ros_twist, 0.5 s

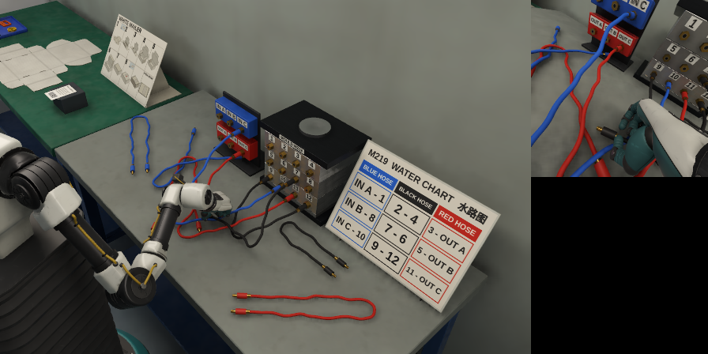R 445 -348 867, 4 23 -97, 97 -22 -1, 3, tips 18 34 105, 18 61 107, 6 43 73, -10 40 66, -21 39 59. Base. Camera -530 -1052 2010, 68 36 -64, 47 -88 1

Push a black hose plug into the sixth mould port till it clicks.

twist: {linear: {x: -0.003, y: 0.001, z: -0.009}, angular: {x: 0.00, y: 0.00, z: 0.00}}
gripper: {position: 0.006}
thumb: {thumb_x: 0.001, thumb_y: -0.004, thumb_z: 0.002}
index: {index_x: 0.000, index_y: 0.004, index_z: 0.002}
middle: {middle_x: 0.000, middle_y: 0.000, middle_z: 0.000}
ring: {ring_x: 0.000, ring_y: 0.000, ring_z: 0.000}
little: {little_x: 0.000, little_y: 0.000, little_z: 0.000}
cmd_vel: {linear: {x: 0.000, y: 0.000}, angular: {z: 0.000}}
